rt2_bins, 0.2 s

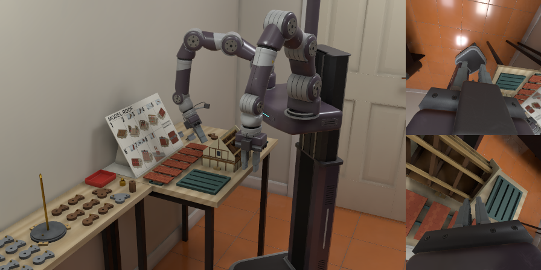R 313 -237 124, -36 41 -84, 13 91 39, 15. L 331 345 259, -3 -2 -100, 68 -73 -1, 28. Base. Camera 916 1660 948, -28 -88 -37, -95 30 0

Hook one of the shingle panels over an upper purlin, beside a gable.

0 138 134 125 137 106 172 215 128 128 128 128 128 128 178 128 128 128
